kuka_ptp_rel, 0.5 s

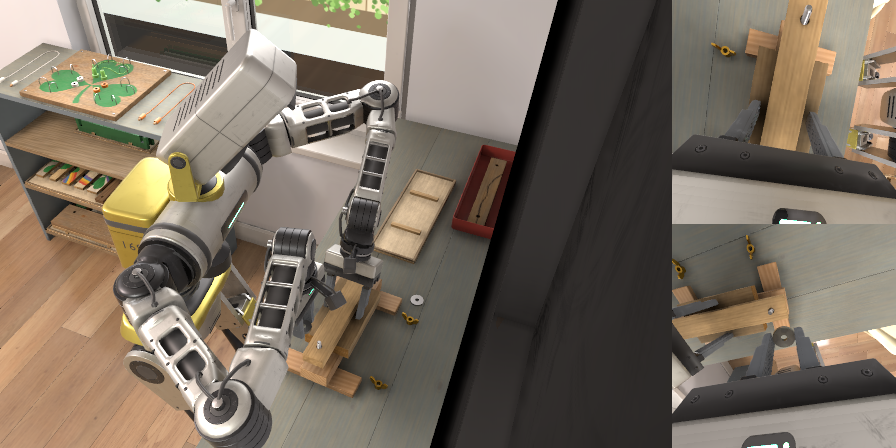R joints 97 41 -78 136 -76 97 105, 280 -113 191, 3 2 -100, -15 -99 -3, 29. L joints 100 36 -110 124 -84 50 -16, 321 21 94, -7 -42 -91, -99 16 0, 64. Torso joints 389. Base. Camera 532 -759 1115, -20 69 -69, 96 28 0

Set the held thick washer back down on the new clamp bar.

R: PTP_REL {A1 -0.17, A2 0.01, A3 -0.16, A4 0.06, A5 -0.26, A6 -0.10, A7 0.00}
R: GRIP(0.0)
L: PTP_REL {A1 7.77, A2 1.81, A3 3.10, A4 0.94, A5 4.94, A6 5.72, A7 9.64}
SET_torso({t1 1.3})
